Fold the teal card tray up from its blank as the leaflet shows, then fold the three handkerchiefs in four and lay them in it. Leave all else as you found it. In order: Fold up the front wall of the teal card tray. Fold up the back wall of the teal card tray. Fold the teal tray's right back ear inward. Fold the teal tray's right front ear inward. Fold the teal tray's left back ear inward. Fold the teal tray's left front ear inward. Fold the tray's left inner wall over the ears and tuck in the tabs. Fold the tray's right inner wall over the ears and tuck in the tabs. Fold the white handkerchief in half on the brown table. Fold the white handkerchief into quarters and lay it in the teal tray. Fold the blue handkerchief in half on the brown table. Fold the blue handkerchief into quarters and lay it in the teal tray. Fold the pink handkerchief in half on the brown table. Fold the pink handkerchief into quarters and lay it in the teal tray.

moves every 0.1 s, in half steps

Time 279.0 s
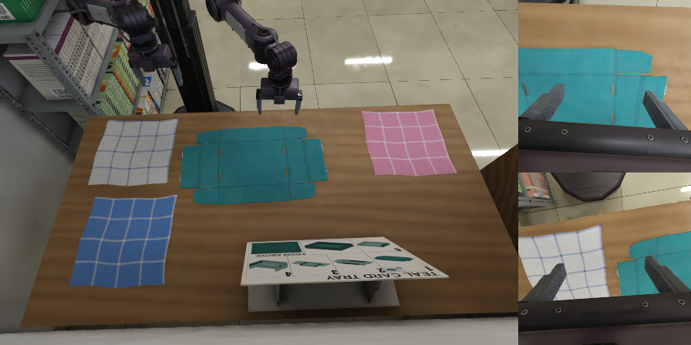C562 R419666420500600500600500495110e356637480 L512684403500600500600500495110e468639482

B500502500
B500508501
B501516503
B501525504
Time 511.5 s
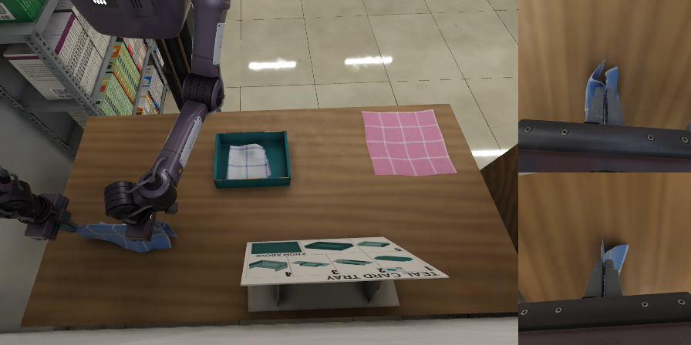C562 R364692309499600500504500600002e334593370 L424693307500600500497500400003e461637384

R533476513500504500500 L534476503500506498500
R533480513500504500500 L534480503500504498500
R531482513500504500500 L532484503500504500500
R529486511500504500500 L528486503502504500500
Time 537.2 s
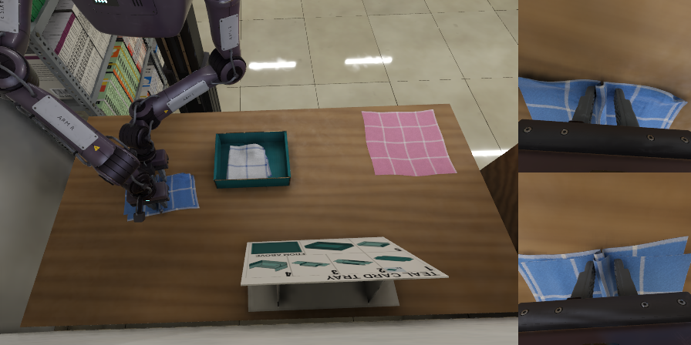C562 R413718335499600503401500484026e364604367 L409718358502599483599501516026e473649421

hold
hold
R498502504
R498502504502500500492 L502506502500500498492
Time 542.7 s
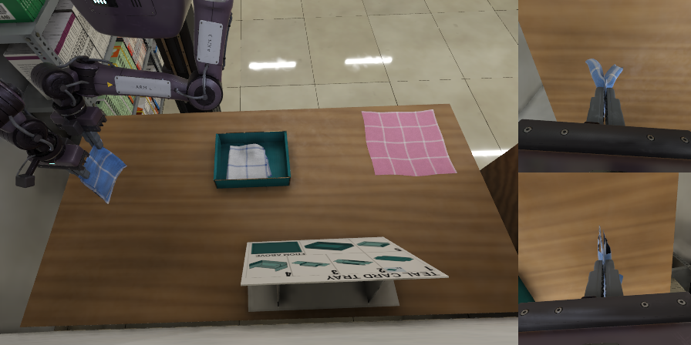C562 R377669339500600504400500509003e321570374 L380669363499599483600500491003e461640388

L502498502
hold
hold
hold
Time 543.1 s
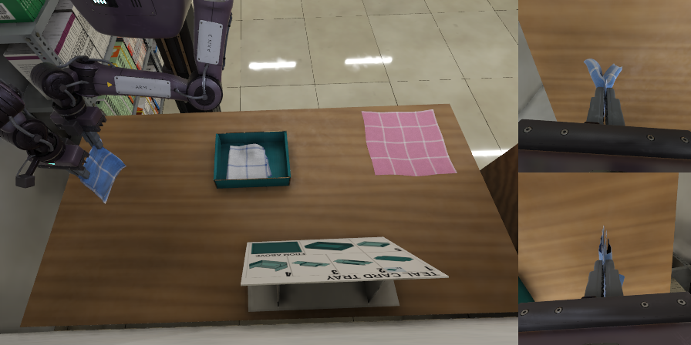C562 R377669339500600504400500509003e321570375 L380669362499599483600500491003e461640388

hold
R504498502 L504498504
hold
R504498502 L504498502
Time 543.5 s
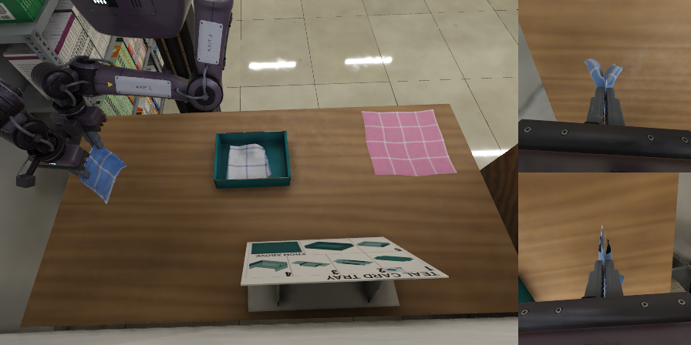C562 R377669339500600504400500509003e321570374 L380669363499599483600500491003e461640388

hold
hold
hold
hold
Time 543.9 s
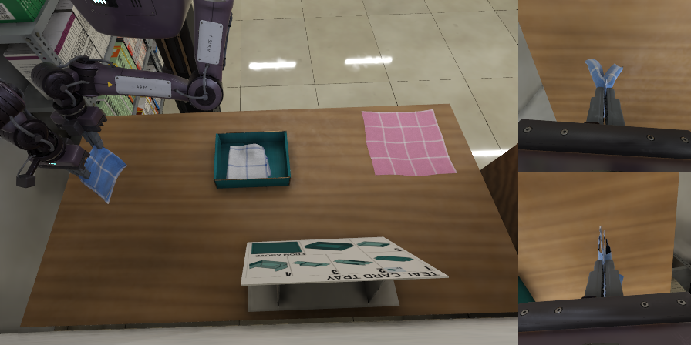C562 R377669339500600504400500509003e321570374 L380669362499599483600500491003e461640388

B499502500
B497508501
L504498504 B493517503
B488527505
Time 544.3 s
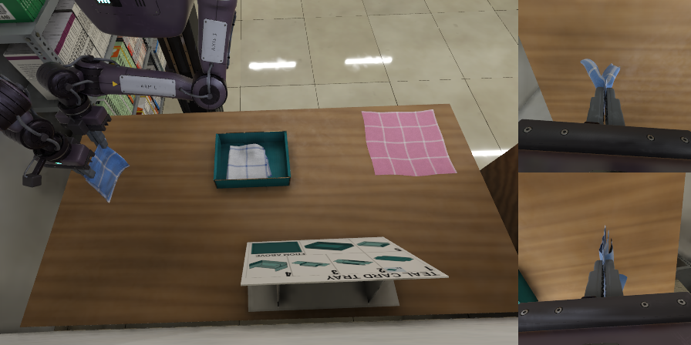C562 R382670340501600504400501509003e325570375 L385669363499599483600499491003e466640389

B484537507
B480544509
B478550510
B476555510
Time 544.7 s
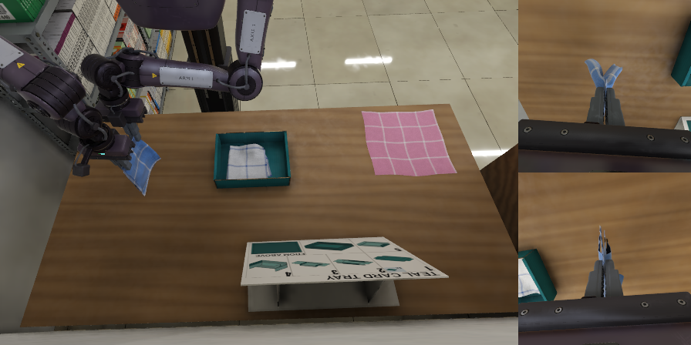C562 R408669346500600504400500506003e347570378 L410669369499599483600500494003e487640396

B475558510
B474559511
B474559512
B474558511
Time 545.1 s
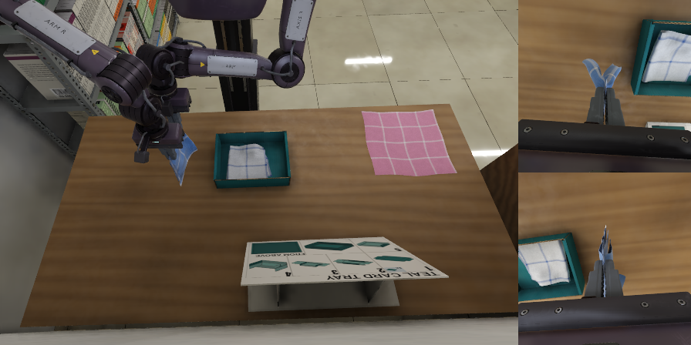C562 R439669354500600504400500502003e377570384 L440669377500599483600500498003e516640407

B476555510
B478550510
B480544509
B483537507
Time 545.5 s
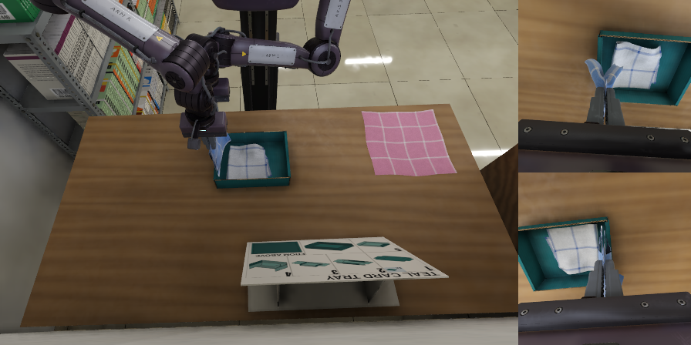C562 R462669360500600504400500500003e402570390 L463669384500599483600500500003e541640417

B487529505
B492520504
B496511502
hold
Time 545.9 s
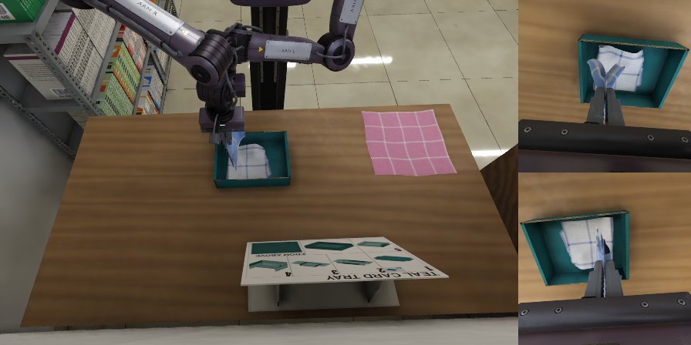C562 R474669364500600504400500499003e413570393 L474669387500599483600500501003e551640421

hold
hold
hold
hold
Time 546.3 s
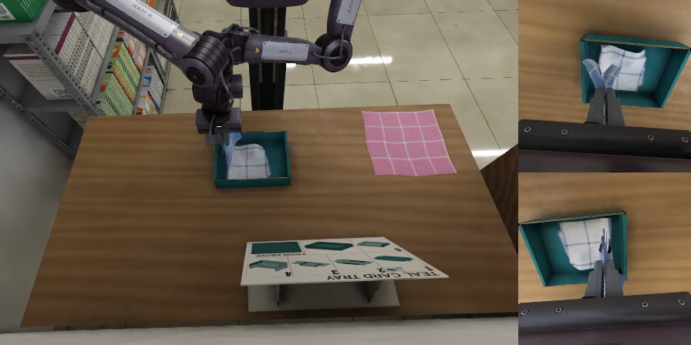C562 R472669364500600504400500499003e413570393 L472669387501599483600500501003e551640421

hold
hold
hold
hold
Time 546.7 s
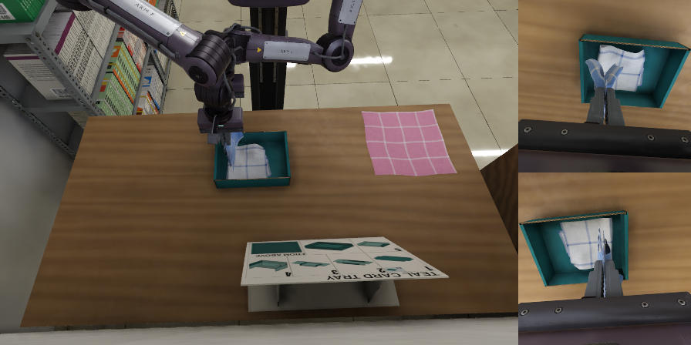C562 R473669364500600504400500499003e413570393 L473669387500599483600500501003e551640421

hold
hold
hold
hold
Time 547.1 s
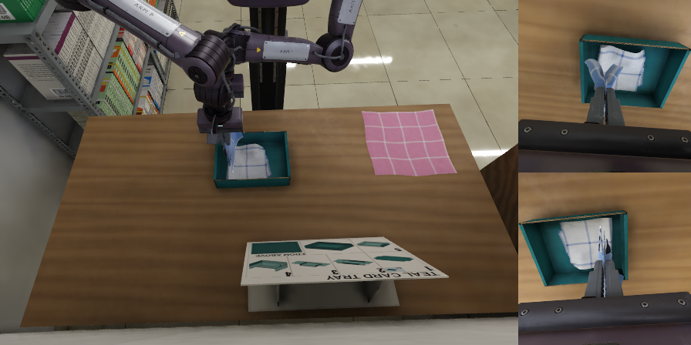C562 R472669364500600504400500499003e413570393 L473669387500599483600500501003e551640421

hold
hold
R502508502 L502508502
R504518502 L502520502
